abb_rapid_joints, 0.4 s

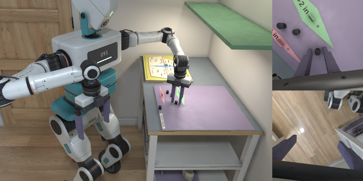R joints 108 66 -92 126 -75 98 -120, 349 -269 167, 0 0 -100, 0 100 0, 128. L joints 89 68 -99 113 -94 82 148, 407 324 27, 0 0 -100, 98 21 0, 33. Torso joints 293. Base. Camera 941 -781 795, -52 69 -51, 79 62 3
T_ROB_R: MoveAbsJ [108.0,66.4,-91.8,125.9,-75.4,97.6,-119.6], vmax, fine, tool0;
T_ROB_R: g_MoveTo 128.0;
T_ROB_L: MoveAbsJ [89.1,67.7,-98.7,113.0,-94.2,81.5,147.6], vmax, fine, tool0;
T_ROB_L: g_MoveTo 33.3;
Set_torso [292.5];
Set_base [0.0,0.0,0.0];

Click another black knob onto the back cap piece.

T_ROB_L: MoveAbsJ [89.3,67.8,-98.5,113.1,-94.0,81.8,147.6], vmax, fine, tool0;
T_ROB_L: g_MoveTo 0.3;
Set_base [0.0,-0.1,0.0];
